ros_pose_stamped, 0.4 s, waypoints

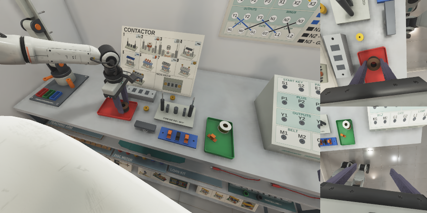R 350 -267 254, 0 0 -100, 0 -100 0, 128. L 426 401 33, 0 0 -100, -97 -23 0, 47. Base. Head 29 49. Camera 138 38 532, 57 32 -76, 49 -87 0
right_pose: {position: {x: 0.3499, y: -0.2667, z: 0.2543}, orientation: {x: -1.000, y: 0.000, z: 0.000, w: 0.000}}
right_gripper: {position: 0.1280}
left_pose: {position: {x: 0.4264, y: 0.4009, z: 0.0326}, orientation: {x: -0.784, y: 0.621, z: 0.001, w: 0.001}}
left_gripper: {position: 0.0474}
base: {forward: 0.0000, left: 0.0000, turn_left: 0.000}
head: {pan: 0.513, tilt: 0.860}

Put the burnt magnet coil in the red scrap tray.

right_pose: {position: {x: 0.3497, y: -0.2668, z: 0.2543}, orientation: {x: -1.000, y: 0.000, z: 0.000, w: 0.000}}
left_pose: {position: {x: 0.4257, y: 0.4010, z: 0.0233}, orientation: {x: -0.784, y: 0.621, z: 0.000, w: 0.001}}
left_gripper: {position: 0.0604}
base: {forward: -0.0002, left: 0.0000, turn_left: 0.000}
head: {pan: 0.512, tilt: 0.859}
